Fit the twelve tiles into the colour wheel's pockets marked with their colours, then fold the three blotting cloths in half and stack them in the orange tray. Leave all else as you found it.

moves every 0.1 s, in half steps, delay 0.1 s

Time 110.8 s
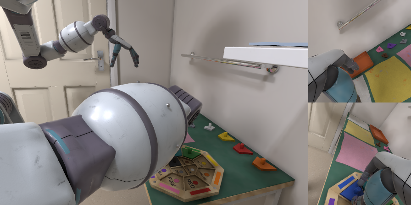C518 R511586379501600506504494600015t522533653i523583655m509555593e449520259 L457526511501600500404501472119t521514652i530370654m506370654e327519510

Re456548533
R500500500e466536527
Re483518513
hold
hold
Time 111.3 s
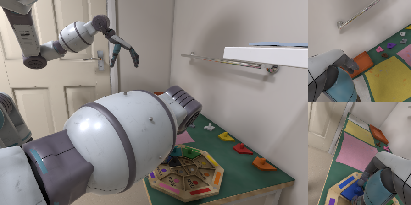C518 R511586378501600506504494600015t522533653i523583655m509555593e440530265 L457527511501600500404501472119t521514652i530370654m506370654e327519510

hold
hold
R498494500
R500484500
R502466500
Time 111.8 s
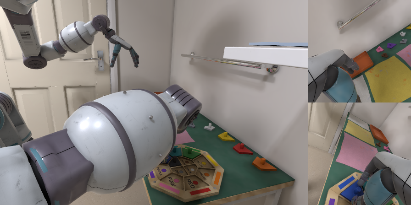C518 R511585378501600505504495600015t522533653i523583655m509555593e440530265 L457527511501600500404501472119t521514652i530370654m506370654e327519510

R506452504500502498500
R527458518498508494500
R549474532495514492500t500498500i500501500
R561490541495516490500
R565498543495518488500
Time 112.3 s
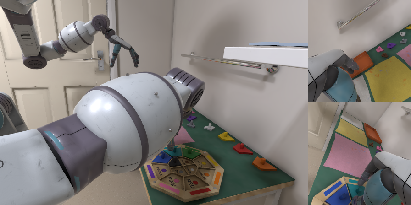C518 R518576383505600503511497599016t522532653i523583655m509555593e444529267 L457527511501600500404501472119t521514652i530370654m506370654e327519510

R566502545497518488500
R565500543497518488500
R565500543495518486500
R565502543495518486500e519522567
R566502545495518486500
